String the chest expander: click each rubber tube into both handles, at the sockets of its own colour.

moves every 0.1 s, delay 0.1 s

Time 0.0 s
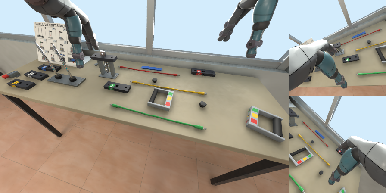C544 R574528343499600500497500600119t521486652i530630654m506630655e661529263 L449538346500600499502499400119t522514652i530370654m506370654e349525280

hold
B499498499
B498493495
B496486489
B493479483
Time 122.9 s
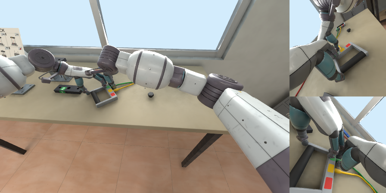C544 R450602380501600502462499593006t511548651i530572655m514577657e570567328 L429600371518598509410519461078t521492654i530392654m506396653e338545263

R493500497500507499500 L504523503t500497500m498489503
R489500495500508499500 L504523503i501504501m498488503
R487500494499507499500 L504523503m497487503
R488499494499503500500 L505524503i500503501m497485503
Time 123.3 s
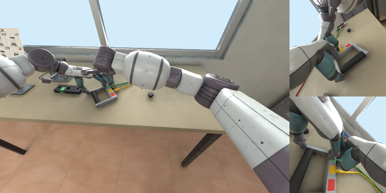C544 R449602380503600502472499596005t509548650i530571655m514577657e567568328 L429600371518598509410520461077t521492653i530393655m506397654e338545263

Lt501495500i500502501m497484503
R490499494499498501500 Lt501494500m497482503
Lt501493500i500501501m498481503
R488499494499499501500 Lt501498500i500502500m499493502
R485499492499502500500e488496502 L505524503t501485500i500508500m500503501
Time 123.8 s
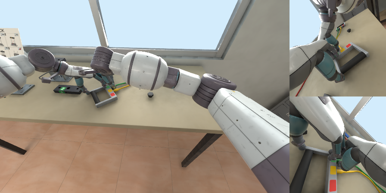C544 R449602380504600502477499597005t508549650i529571655m514577657e564567328 L429600371518598509410520461077t521494653i530394655m506398654e338545263

R482499491499505500500e483496502 L506524503t502464496i499522498m500511499
R481499490499505501500e481498502 L505524503t504443488i499533495m500516497
R480499489499504501500 Lt504443489i499530495
R481499489499502501500 Lt503448492i499526497m501508499
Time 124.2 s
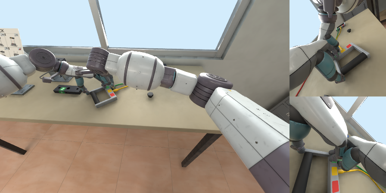C544 R447603379505600502486499599003t505550649i529570655m514577657e561567328 L429600371518598508410519461075t522496653i530398654m506405653e338545263

R480499489 Lt502456494i499522498m500499501
R481499490498498501500t523545476 Lt501464496i499516499m500494502
Lt500471498i499510500m500492502
R482499491499497501500 Lt500478500i499505501m500491503
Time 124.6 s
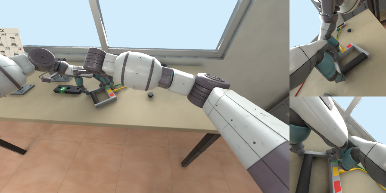C544 R447602379505600502491499600002t504552649i529570655m514578657e559567329 L429600371518598507410519460069t522496653i530399654m506413651e338545263

Lt500485500i499500501m500490502
Lt499487500i499498501m500491502
Lt499488500i499496501
R484499492499496500500 Lt499487501
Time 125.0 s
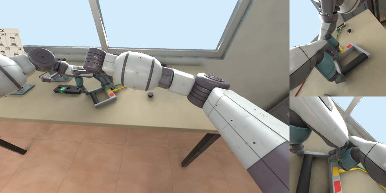C544 R446602379504600502491499600002t504552649i529570655m515578657e559567329 L429599371518598507410519461075t523498653i530401654m506404653e338545263

R488499494499489500500 L502521501t499490501i499494501m500493501
R494500497499482500500 L497517498t498495500i499489501m500487501
R500500501499478501500 L493513497t498498500i500486501m500484501
R505500503499478501500e525497498 L491509497t498501500i500488501m500485501
